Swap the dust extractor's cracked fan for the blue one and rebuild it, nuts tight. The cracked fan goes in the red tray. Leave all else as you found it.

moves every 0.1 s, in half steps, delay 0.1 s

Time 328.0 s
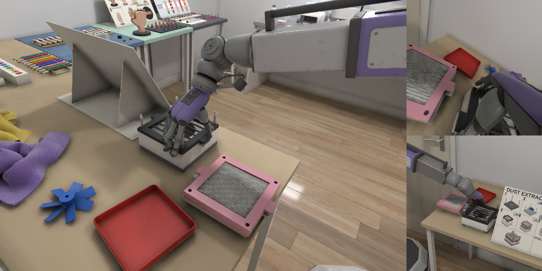C535 R496595377507599493425500434093t515485620i521605618m504598623r488605620l472597601e531539389

Rt501532504i499484505m500493501r500497501
Rt502552499i499474505m500486500r500494502
Rt502556496i499473504m500482500r500492502
Rt503557495i499478503
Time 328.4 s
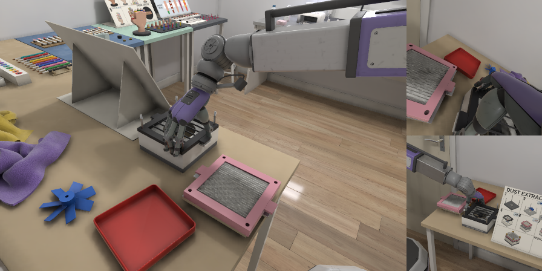C535 R496595377507599493425501434093t515489621i521599620m504597623r487604620l472595602e531539389

Ri499483502m501482500
hold
hold
R501500502498500504500
R503498501500500504500t504556494r501493502
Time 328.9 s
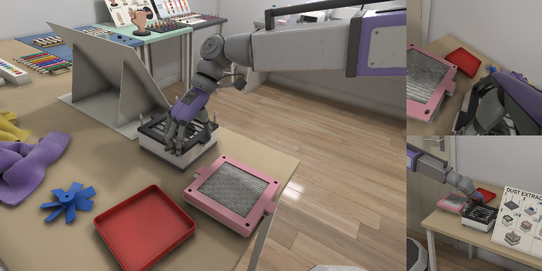C535 R496595377508600494426502433092t515489622i522595621m504597623r487603620l472595602e531539389

R504496500501498506500
R506492499504496507500
R506490499504498507500
R503486498501498506500t501554494i498482502m501479499r501492502
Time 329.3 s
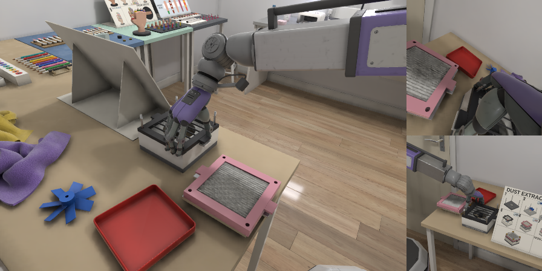C535 R497594378505600499427503431091t517491622i522596621m504599623r487603620l472595602e532538387

R502486499
R502488499
R501492497500502500500
R501494497
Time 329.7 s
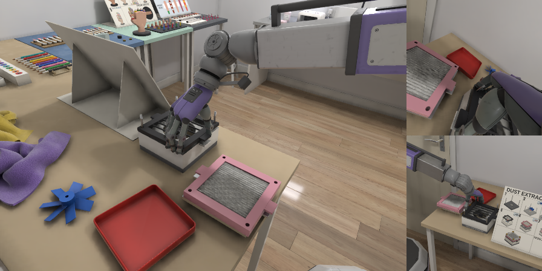C535 R497593378504600499428502430091t517492623i521597621m504599623r487603620l472595602e533536387

hold
hold
Rt500552494i500481502r501491502
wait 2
R501494497501500502500
R502494499505500504500
R502494499505500504500t499552494m501477499r501490502
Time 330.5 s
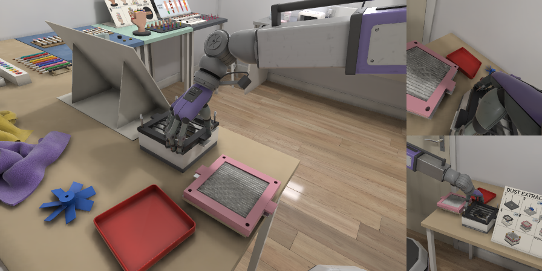C535 R497593378504600499428502431091t517492623i521597621m504599623r488603620l472595602e533536387

R502496499505500504500
hold
hold
Rt497552494i500482503r501489502
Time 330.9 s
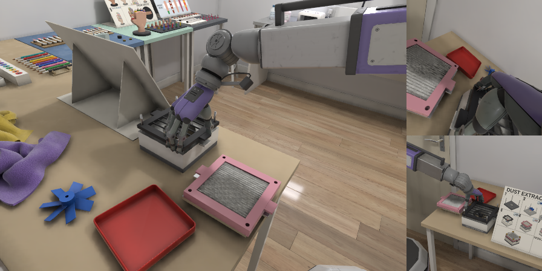C535 R497592378501600502428502431091t517492623i521597621m504599623r488603620l472595602e534536385

hold
hold
hold
hold
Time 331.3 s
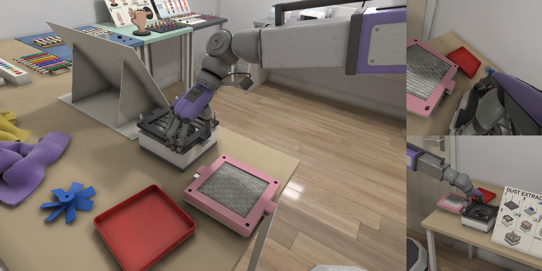C535 R497592378501600502428502431091t517492623i521597621m504599623r488603620l472595602e534536385

R503494501500498500500t496551494r500488503
R503488501499498498500
R504474502499498498500
R504462502499498498500
R503452501
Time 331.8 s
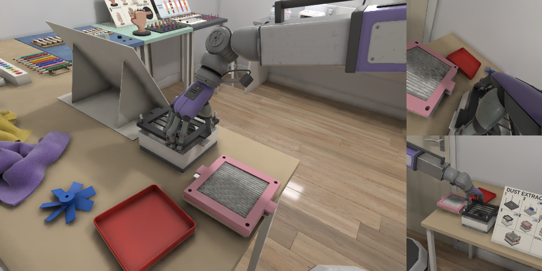C535 R497590378502600501429503430091t516492623i521598621m503599623r487603620l472595602e534534386

R502448499
R500450500
R503454501
R503466501t495550494i500483502r501487503
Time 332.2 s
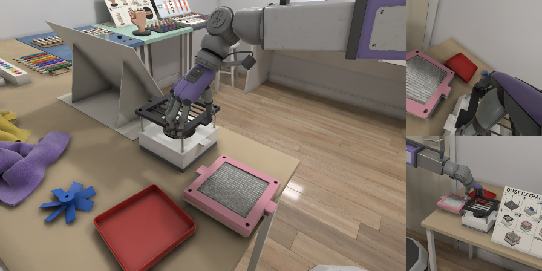C535 R497580378503600501429503429091t516492623i521598621m503599623r487603620l472595602e534525386

R503480501
hold
hold
hold
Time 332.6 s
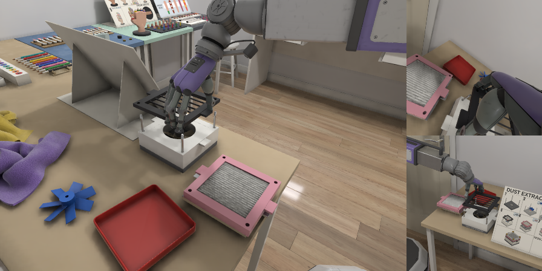C535 R497575378503600501429503429091t514492622i521597621m504600623r488604620l472595602e534521386

hold
hold
Rt498549495m501475499r500485503
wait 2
R502496499501502502500
R502494499501508502500
R504492500500516500500
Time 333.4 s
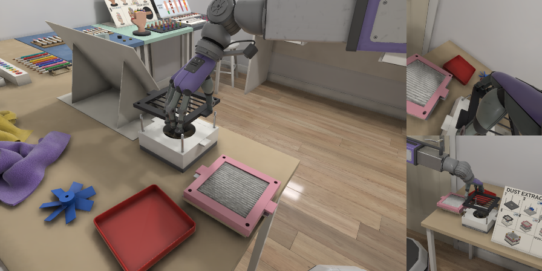C535 R497575378502600501429503430091t514492622i521597621m504600623r487603620l472595602e534521386

R506492499500522500500
R506496499501528502500
R505498497501534502500
R505498497500536500500t499549495i500484503r500484503
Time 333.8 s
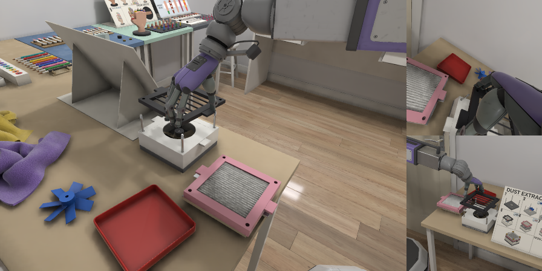C535 R498575378502600501417502444091t514492622i521597621m504600623r487603620l472595602e539520382

R506498499500536500500
R506498499501536502500
R506498499503536501500
R505498497503536501500
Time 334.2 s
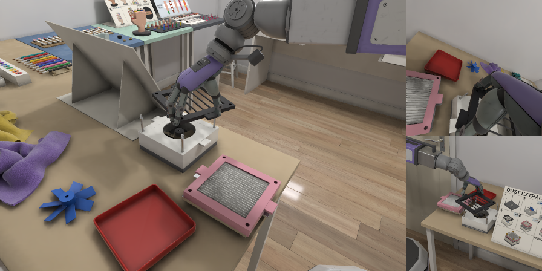C535 R498575377503600500406502465091t515492623i521597621m503599623r487603620l472595602e543520377

R505498497501536502500
R507498496500536500500
R508498498500536500500
R505498497501534502500i500485502
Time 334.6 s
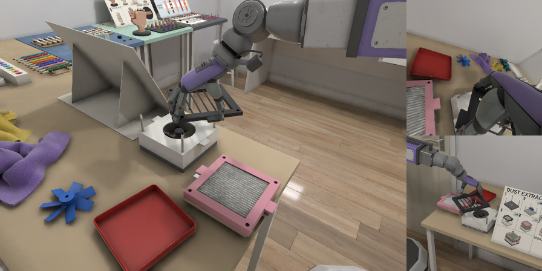C535 R499575377503600499400503492091t515492623i521597621m503599623r487603620l472595602e547520371

R505498497503534501500
R506498499502536499500
R506498499500536500500
R506498499500536500500
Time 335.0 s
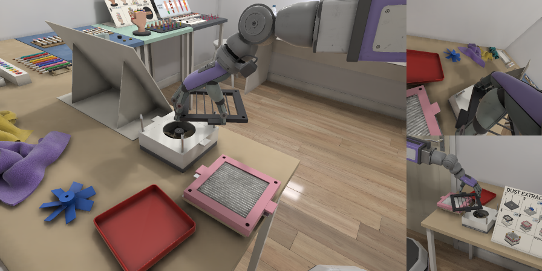C535 R500575376502600499402503518091t516492623i521597621m503599623r487603620l472595602e549520364

R505498497502536499500
R505498497502536499500t496548495m502475499r501484503
R506498499501534502500
R506498499501534502500
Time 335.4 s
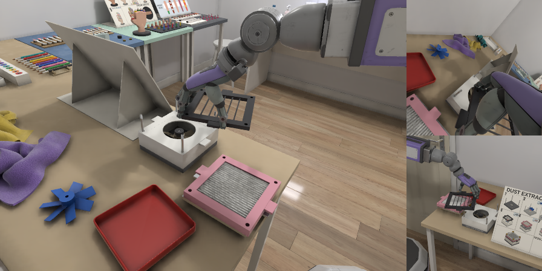C535 R501575376502600498410503544091t516492623i521597621m503599623r487603620l472595602e549520358

R505500497500536500500
R505500497502536499500
R506498499502536499500
R505498497500536500500
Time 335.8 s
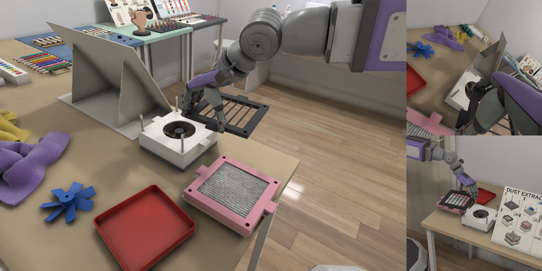C535 R502575375501600498424502565091t515492623i521597621m504599623r487603620l472595602e548520352

R505498497500536500500
R506498499500536500500
R506498499500536500500
R505500497501536497500
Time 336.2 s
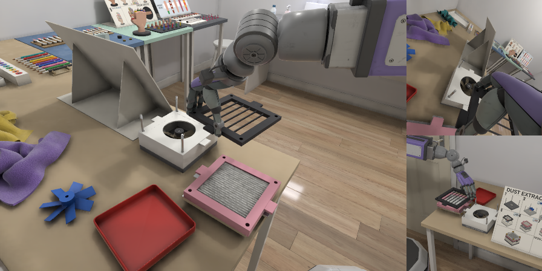C535 R503575374500600498445502583091t515492623i521597621m504599623r487603620l472595602e545520347

R505500497501536497500
R506498499500534500500
R506498499500534500500
R506498499499536498500
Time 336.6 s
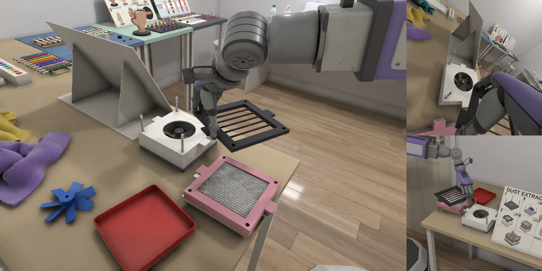C535 R503575374499600498469502595091t515492623i521597621m504599623r487603620l472595602e540521343

R503498498499536498500
R503500498500536500500
R506500499502534499500
R506498499499534498500
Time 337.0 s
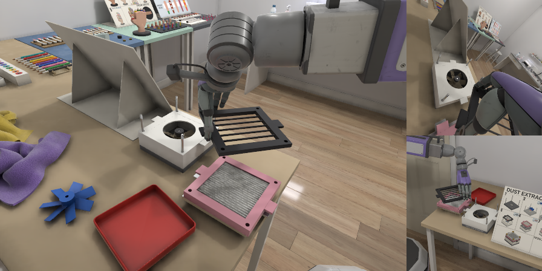C535 R504575373499600498495502600091t515492623i521597621m504599623r487603620l472595602e534521341

R506498499499536498500
R506498499500536500500
R506500499500536500500
R505500497499534498500
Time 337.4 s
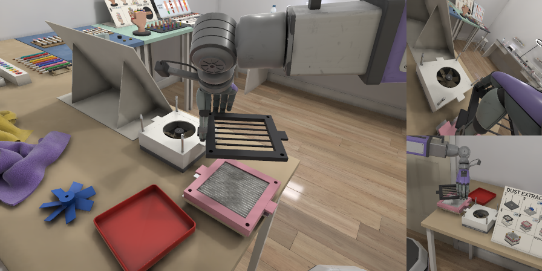C535 R505575373498600498522502598091t515492623i521597621m504599623r487603620l472595602e528521341

R503500498499536498500
R504500500500536500500
R506502499500536500500
R506504499499534498500
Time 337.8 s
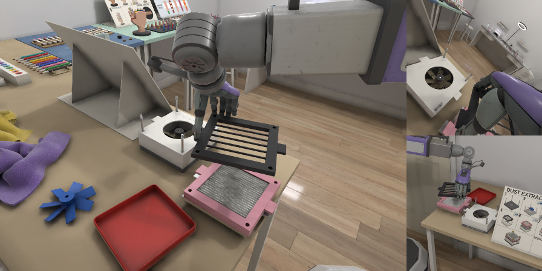C535 R506576372498600499547502588091t515492623i521597621m504599623r487603620l472595602e522522341

R506504499499532498500
R504500500499520498500
R503498501
hold
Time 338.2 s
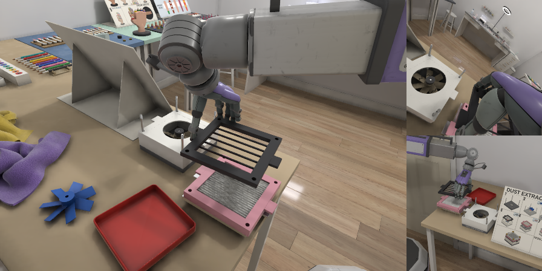C535 R507577372498600499565502576091t515492623i521597621m504599623r487603620l472595602e517523343

hold
R503512501498510501500
R504530500498518501500
R504550500500516500500
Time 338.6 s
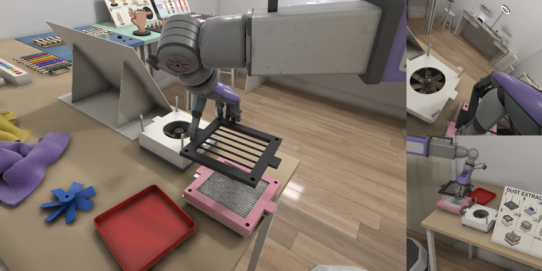C535 R507578372498600499567502574091t515492623i521597621m504599623r487603620l472595602e516523344

R503564501500508500500
R503568501501504502500
R503562501502502503500
R503548501503500505500
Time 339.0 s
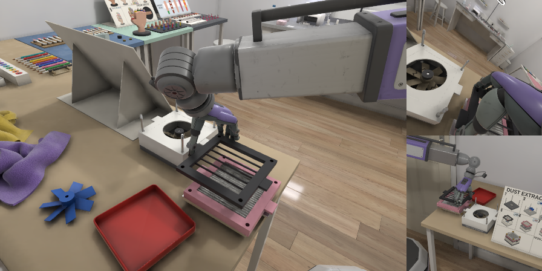C535 R507591371497600500573502569091t515492623i521597621m504599623r487603620l472595602e515534345

R503532501
R504516500500500504500
R503508501
R503502501501500502500
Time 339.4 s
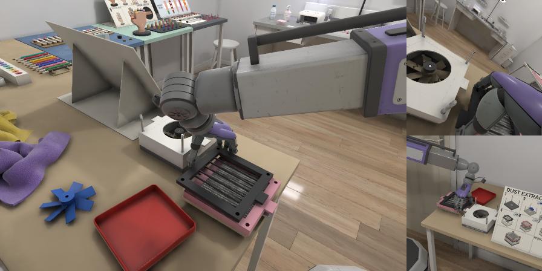C535 R507599371494600501573504568091t515492623i521597621m504599623r488603620l472595602e516541344

hold
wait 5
Rt498525501i500493502m501487501r500492502
Rt501500500i500499500m500499500r501500500
Rt500499500i500500499m500501500r500501500
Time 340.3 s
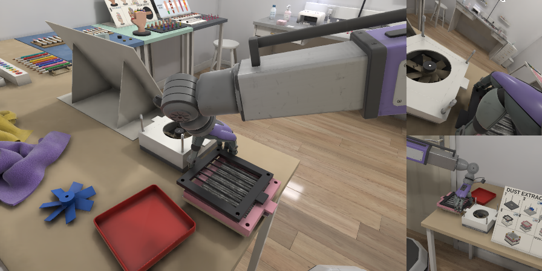C535 R507599371494600502573503568092t516492623i521598621m504600623r488604619l472595602e516542344

Ri500500499l500501500
Rt499501500i500502499m500501500r500501500l500502499
Rt499501499m500501500r500501500
Rt499496497i500505497m500506499r500505498l500504498
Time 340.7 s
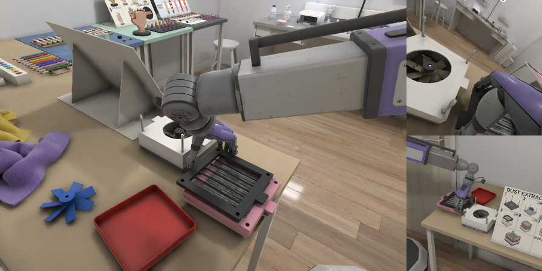C535 R507600371494600502573503568093t516489622i521599620m503601623r488605619l472596601e516542344

Rt499493496i500509496m500511496r500509495l500507496
Rt497493496r500507496
Rt499496498i500506498r500503498l500508495
Rt500499500i500503499m501501499l500505497
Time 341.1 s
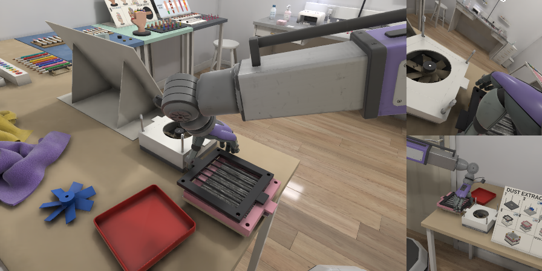C535 R507599371494600502573503568093t515483618i521607616m503611620r488613615l472602598e516542344

Rl500504497
Rt501501501
hold
hold
R503496501
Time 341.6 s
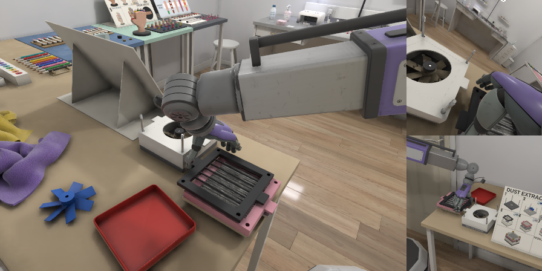C535 R507599371494600502573503569093t515483619i521610616m504612619r488613615l472608594e516542344

R503488501
R501480502
R499462503500494500500
R497436502500482500500
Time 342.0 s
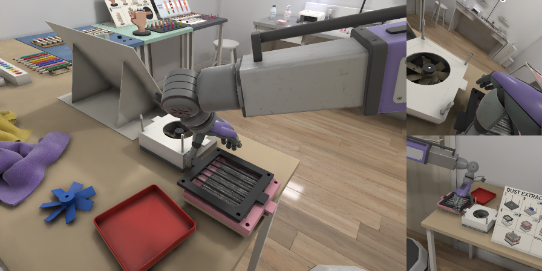C535 R507597372494600502572503569093t515483619i521610616m504612619r488613615l472608594e516540344

R490418504500462500500
R482416509502438499500
R477428512502418499500
R473450514503404501500
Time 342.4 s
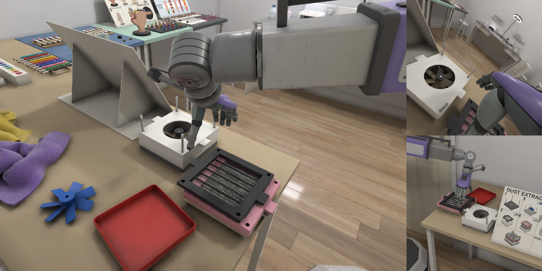C535 R504580373494600500545503589093t515483619i521610616m504612619r488613615l472608594e521527342

R472472515504400502500
R472488515504396502500
R473496514504398502500
R472500512504398502500
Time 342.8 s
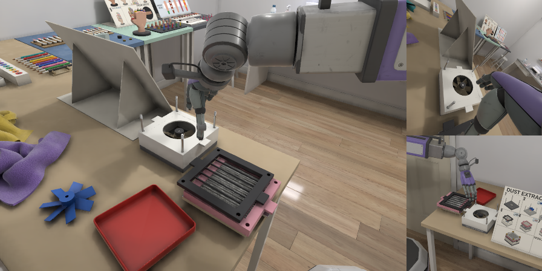C535 R497575375496600498473501596093t515483619i521610615m504612619r488613615l472608594e533521344

R471500513503398505500
R472498515501400506500
R473496517501404506500
R473496517500404507500
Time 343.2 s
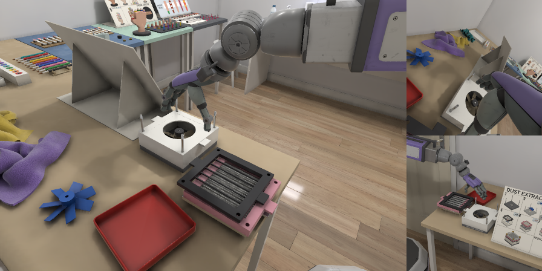C535 R491576377497600496415499553093t515483619i521610615m504612619r488613615l472608594e541522356

R473498517499402505500
R471498518499400505500
R468498517497400507500
R470498516496400505500
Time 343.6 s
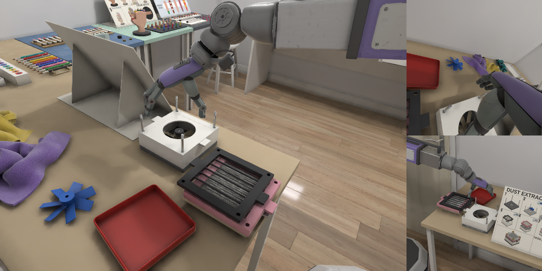C535 R484575381498600495403496475093t515483619i521610615m504612619r488613615l472608594e532523381

R470500516496402505500
R473510514495410503500
R478520511497430502500
R488532507498458501500
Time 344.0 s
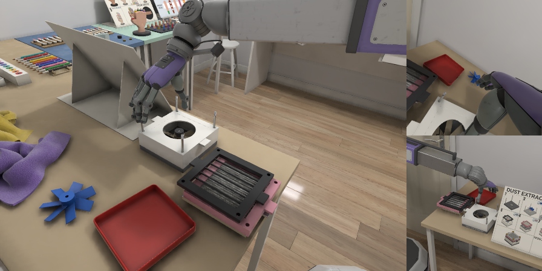C535 R478578383500600492437494422093t515483619i521610615m504612619r488613615l472608594e514526398

R495534503497478499500
R500524500
R501512502
R503504501
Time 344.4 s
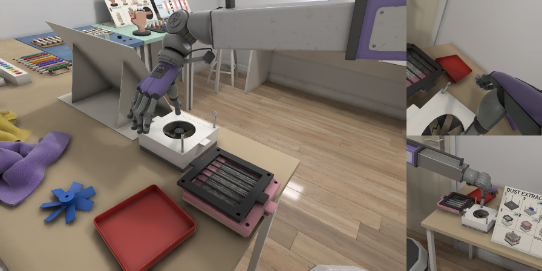C535 R477583384501600491446493416093t515483619i521610615m504612619r488613615l472608594e510531400

hold
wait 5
Rt500503501i500496502m500497502r500497502l500493505
Rt500507503i500493503m500494503r500493504l500490506
Rt500510503i500491504m500491503r500490504l500489507
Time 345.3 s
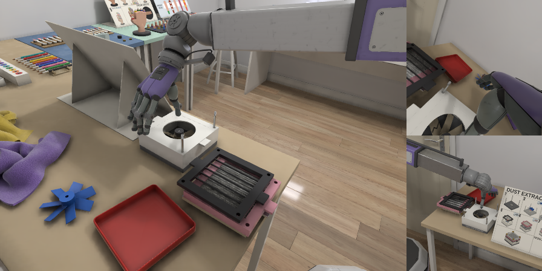C535 R477584384501600491445493417093t515483619i521609616m504611620r488612616l472607595e510531400

Rt500510502i500490504m500489502r500489502l500492505
Ri500492503m500489501r500489501
Rt500505500i500494502m500491500r500490500l500496502
Rt500503500i500495501m500491500r500490500l500495502
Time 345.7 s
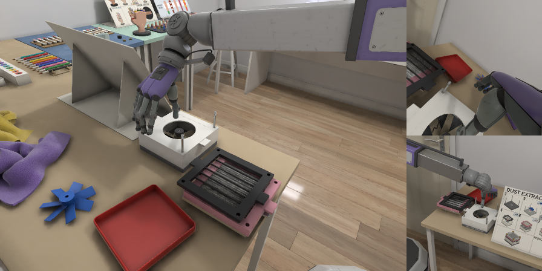C535 R477584384501600491445493417087t515495622i521597621m504597623r488598620l472595602e510531400

Rt500505500i500493501m500490500r500489500l500492503
Rt500508500i500491501m500489500r500489500l500491503
Rt500510500i500490501m500495500r500496500l500496501
Rt500511500i500491501m499495500r500496500l500497501
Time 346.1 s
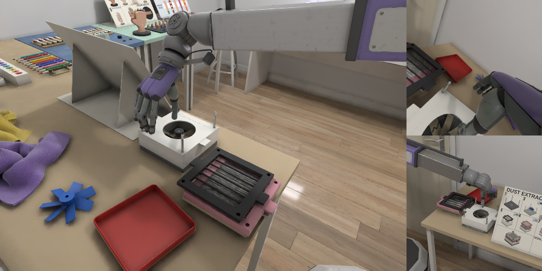C535 R477584384501600491445493417073t515501622i521590622m505587623r488586620l472587605e510531400

Ri500495500m499499500l500498501
Rt501514500i500489500m500494500
Rt500498500i500499500m500498500l500501500
Rt499499500l501500500
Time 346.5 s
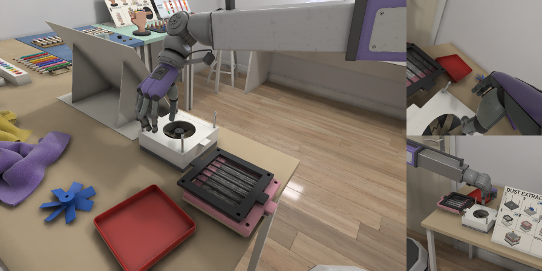C535 R477584384501600491445493417054t516513622i521580623m504583623r488582620l472583606e510531400

Rt499498500
R503502501i500502500l500499500
R503512501
R500528500
